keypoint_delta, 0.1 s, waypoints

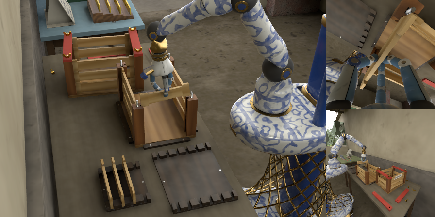R 6 934 1374, 11 99 -4, -26 7 96, 5, tips 0 -15 146, 6 6 143, -6 6 144. Base. Camera 1953, 0 59 80, 100 0 0

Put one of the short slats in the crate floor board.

R499502499501500506503499496t500513494i492492493m508491493 B500501500
